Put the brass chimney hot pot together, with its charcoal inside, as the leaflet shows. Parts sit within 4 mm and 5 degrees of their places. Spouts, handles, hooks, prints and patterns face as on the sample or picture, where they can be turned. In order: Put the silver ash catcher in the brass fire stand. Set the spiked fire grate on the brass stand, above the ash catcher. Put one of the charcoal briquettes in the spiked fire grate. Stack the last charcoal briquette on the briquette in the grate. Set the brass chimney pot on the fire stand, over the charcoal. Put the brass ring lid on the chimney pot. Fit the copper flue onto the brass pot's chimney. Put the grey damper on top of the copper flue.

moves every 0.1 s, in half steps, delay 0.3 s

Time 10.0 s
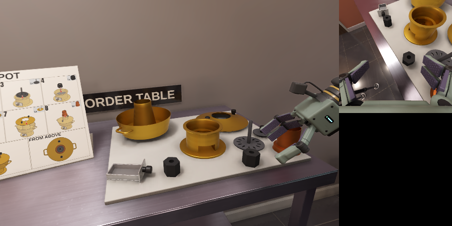C520 R558560348432572515528507596120e665577327

hold
R495496503498504499500
R486490506497508497500
R469480512497514495500
R458470515496520493500
R446462513498526491500
R434452512500530492500
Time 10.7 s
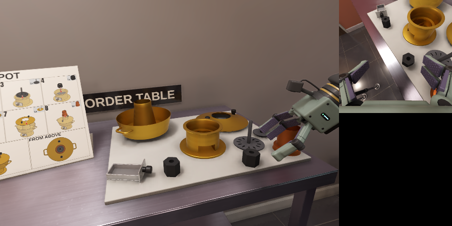C520 R556558349433573516531508595120e665574328

R433450507504528493500
R441454501506524495500
R453462497507520498500
R464470496507516498500
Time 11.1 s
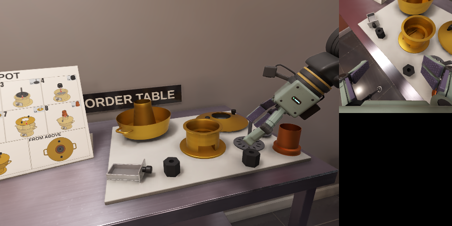C520 R544550351442577527549506587120e660550336

R478480496504510499500
R486486498504506501500
hold
R498498499
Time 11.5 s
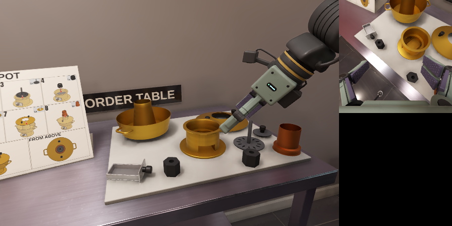C520 R535543351449577538561501580120e651527339

hold
hold
R500500500
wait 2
R489508501500494500460
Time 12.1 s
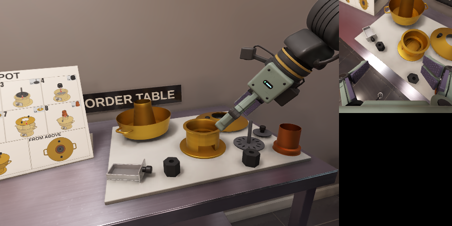C520 R533541351449576540562500579120e649524339

R477516501499488498460
R460526503499480498460
R449532504499474498460
R443536504499470498460
R438540505499466498464
R436542504499464498500
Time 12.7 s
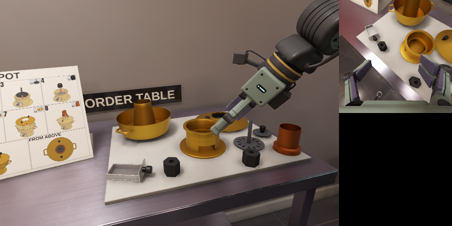C520 R529544351447577535555500583107e646525342

R436542504499466498500
R443538504499470498500
R451532502501474498500
R463522504501480498500
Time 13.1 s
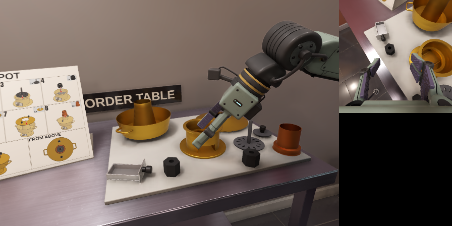C520 R516552352442579521535500594071e637531352

R474516503500486500500
R487508500
R496504499500498500500
hold
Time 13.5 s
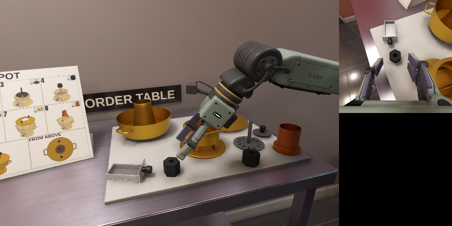C520 R506559352441580509516500599062e628535359

hold
hold
R493512502
R484528504
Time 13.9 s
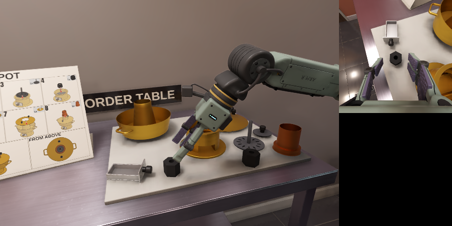C520 R504560352441580508513500599062e627537360

R478540504
R476544503e485522514
R481536501
R487524500502500501460
R494512500502498501460
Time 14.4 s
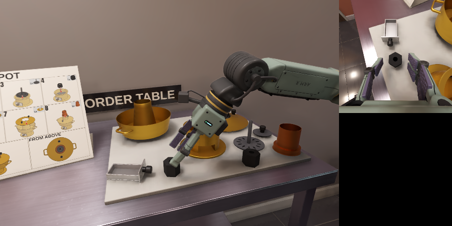C520 R502565353441580507513500599062e625538361

R498506501500500500460
R499502502500500500460
R500500500500500500460
R500500500500500500462
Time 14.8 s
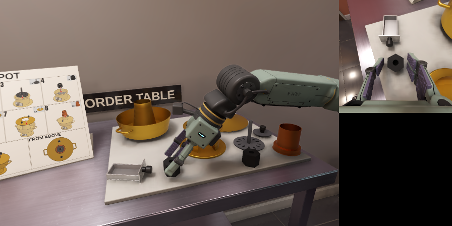C520 R499571353441580508512500599055e622541363

hold
R500500500
hold
R500496500
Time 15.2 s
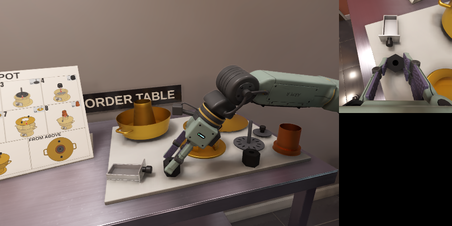C520 R499571353441580508512500599038e622541363

R500484500
R504470501
R515476505
R527490506
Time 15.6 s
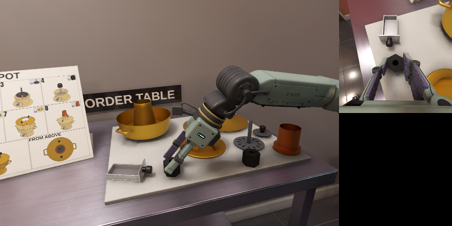C520 R499571353441580508513500599037e622541363

R527506506
R520516504
R510522501
R506520502
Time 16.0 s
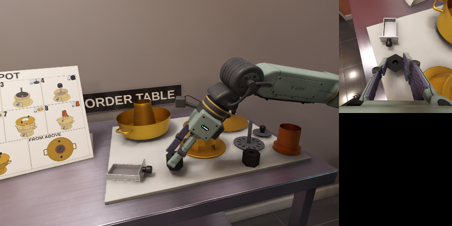C520 R501567354441580508513500599037e625540362

R502512501
hold
hold
hold
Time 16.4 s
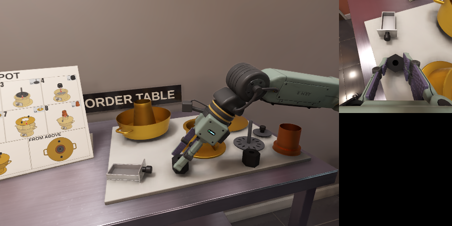C520 R504570355441580508513500599037e628542361

R500500500500500500513
hold
hold
hold
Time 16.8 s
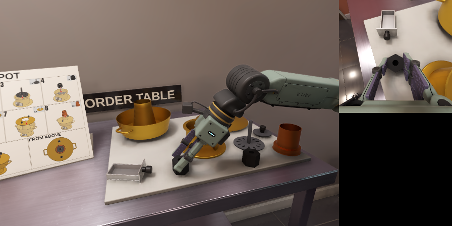C520 R504571355441580508513500599037e628543361

hold
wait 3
R509486498
R518470497
R520456496499500496500
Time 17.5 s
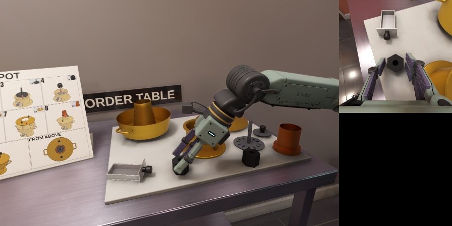C520 R504571355441580508513500599050e628543361

R508454494499500489488
R471466491497498480500
R439486488496498472500
R423498486495498467500e366440523
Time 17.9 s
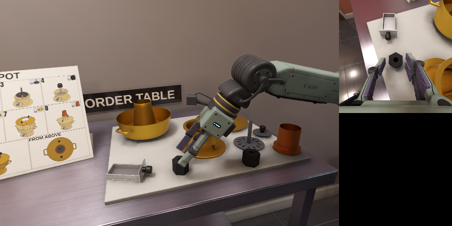C520 R508564354442581508513500599050e630540360

R425500486496500472500e366472523
R441502489498500479500e393490516
R461504493500500485500
R480502496
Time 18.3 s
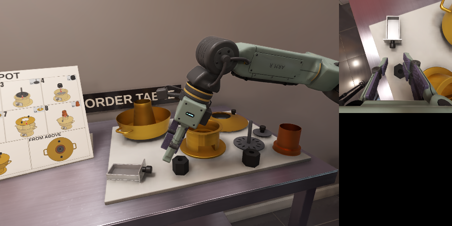C520 R495561351460591504511500599038e610528363

hold
R499500502
hold
hold
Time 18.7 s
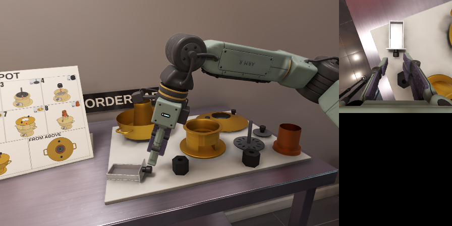C520 R488562350468595504511500599038e594525365

hold
R498514501500502500500
R493530504
R491544503
R489548503
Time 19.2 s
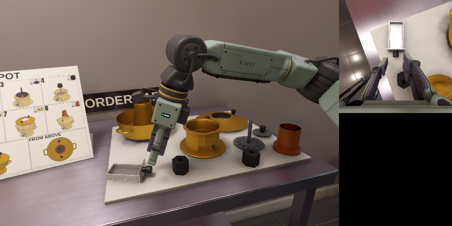C520 R488562350468595504511500599038e594525365

R491538502
R494526500500500500462
R498514499
R498506499
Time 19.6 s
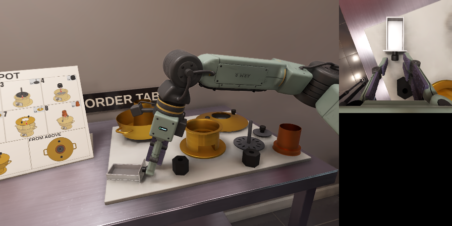C520 R486571351468595504512500599038e593528366

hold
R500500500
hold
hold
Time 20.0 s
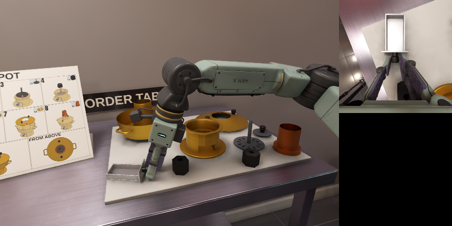C520 R485573351468595504512500599020e593530367

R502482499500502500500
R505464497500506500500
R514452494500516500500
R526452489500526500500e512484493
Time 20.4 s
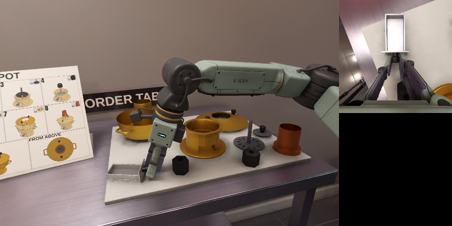C520 R486573351468595504512500599018e593530367

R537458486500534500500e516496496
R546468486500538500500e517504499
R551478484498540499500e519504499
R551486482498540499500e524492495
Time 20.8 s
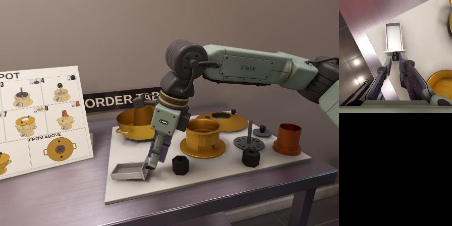C520 R489564349468594508526500597020e594525365

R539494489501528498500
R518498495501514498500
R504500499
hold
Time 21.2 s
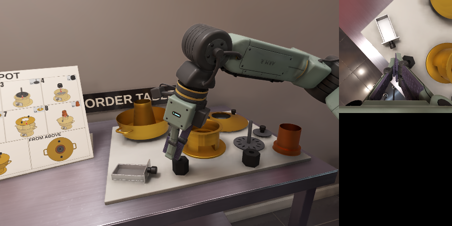C520 R500559346472594516552501586000e599526365

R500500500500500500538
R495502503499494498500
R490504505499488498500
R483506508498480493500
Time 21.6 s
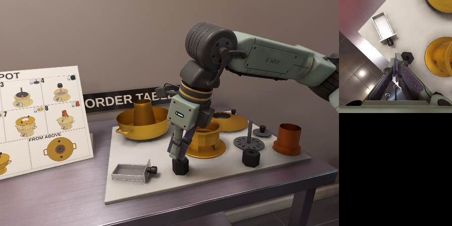C520 R501559346473595517554500584000e600524364

R479508508497472491500
R474508509495468490500
R472510510495466490500
R474508511497468489500
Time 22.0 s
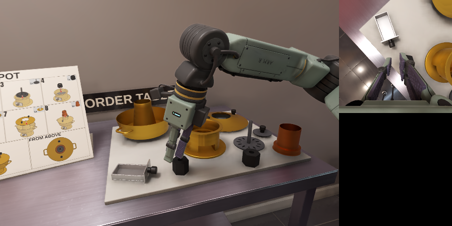C520 R499560347475596513545500589025e598525364

R476508510497470489500
R483506508498476493500
R490504505499484496500
R495502503
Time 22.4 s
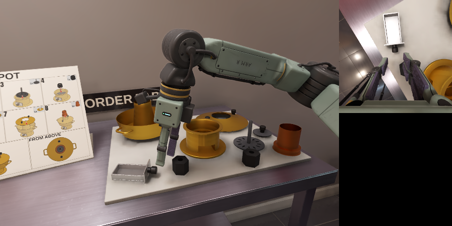C520 R493562349480598505523500597038e590529366

hold
R500500500
R500498500500500500500
hold
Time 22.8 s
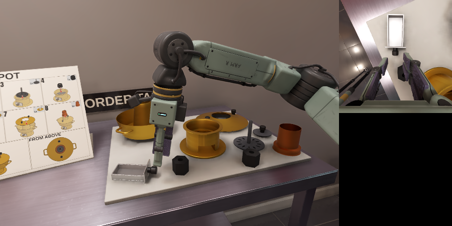C520 R491563350483598502513500599038e586530367

R500500500
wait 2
R496514499501500504500
R494528500502500509500
R492540500502502509500
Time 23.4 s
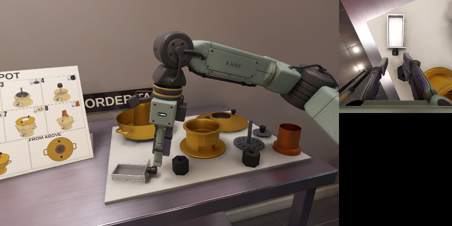C520 R491563350483598502513500599038e586530367

R489544501
R490538499
R494528500500500500462
R498516501
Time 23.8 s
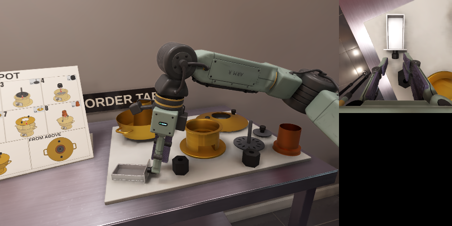C520 R490569350478598503514500599038e588533368

R498506501
hold
hold
hold
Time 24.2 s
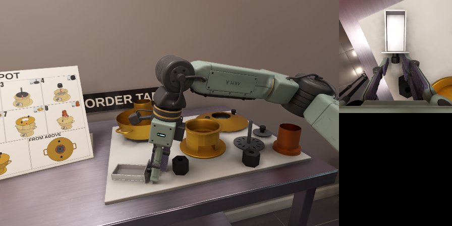C520 R488574350478598503514500599032e587536368

hold
R502482499
R505462497500504500500
R517450492500514500500
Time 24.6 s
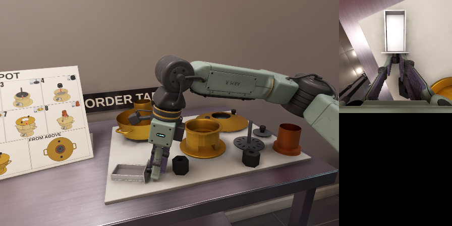C520 R488574350478598503514500599018e587536368

R532448484500526500500e520468489
R543450481500534500500e529464488
R547456481500538500500e534462485
R549464481500540500500e536462484
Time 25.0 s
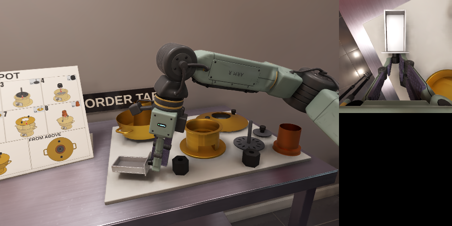C520 R491566349478598505521500598018e588532367

R552472480500540500500
R554480480498540499500
R553488482499538498500
R553494482501538498500
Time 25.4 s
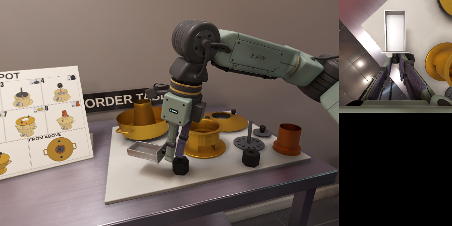C520 R501558345480597511547500588018e595524364

R553500482500538500500e539482482
R550506486500538500500e528508498
R547510489498540499500e522514502
R542512494498540499500e522502496
